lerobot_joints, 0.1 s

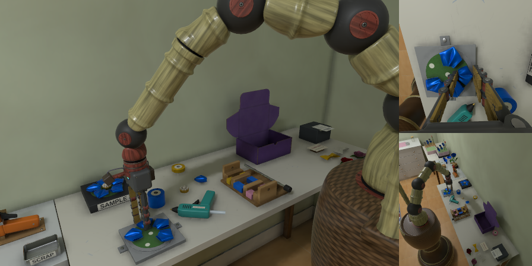R joints -44 42 26 73 0 39 136, 507 464 36, -1 -1 -100, 100 -3 -1, 39. Torso joints 251. Base. Camera -166 703 564, 78 -52 -35, -57 -82 -3
{"j1.pos": -44.2, "j2.pos": 41.9, "j3.pos": 26.1, "j4.pos": 73.3, "j5.pos": 0.0, "j6.pos": 39.1, "j7.pos": 136.1, "grip.pos": 29, "t1.pos": 251.4, "forward.pos": 0.0, "left.pos": 0.0, "turn_left.pos": 0.0}

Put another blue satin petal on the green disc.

{"j1.pos": -44.2, "j2.pos": 41.9, "j3.pos": 26.1, "j4.pos": 73.3, "j5.pos": 0.0, "j6.pos": 39.0, "j7.pos": 136.2, "grip.pos": 42, "t1.pos": 251.3, "forward.pos": 0.0, "left.pos": 0.0, "turn_left.pos": 0.0}
